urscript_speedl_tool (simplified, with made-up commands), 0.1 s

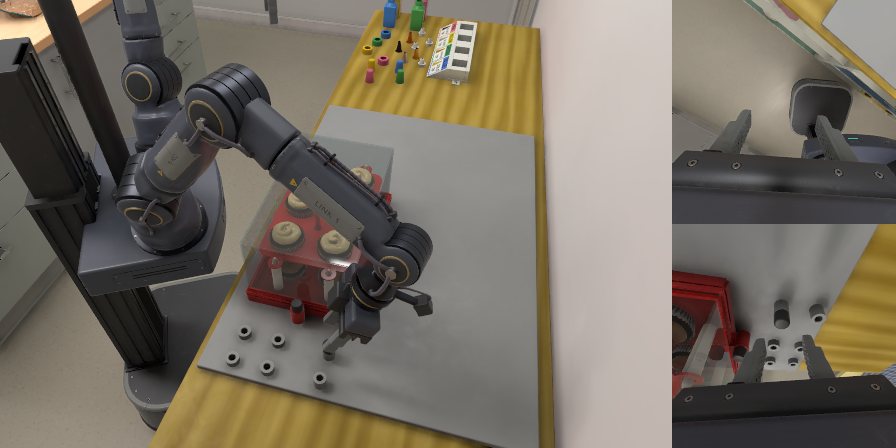R -6 706 429, -44 90 1, -1 0 -100, 42. L -168 536 1281, 0 100 0, 25 0 -97, 75. Base. Camera 800, 0 72 69, 100 0 0

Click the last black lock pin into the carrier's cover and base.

right: speedl(in_tool([0.008, 0.001, 0.029, 0.00, 0.00, 0.00]), a=5)
right: rq_move(157)
left: speedl(in_tool([0.000, 0.000, 0.000, 0.00, 0.00, 0.00]), a=5)
left: rq_move(81)
set_base([0.000, 0.000, 0.00])
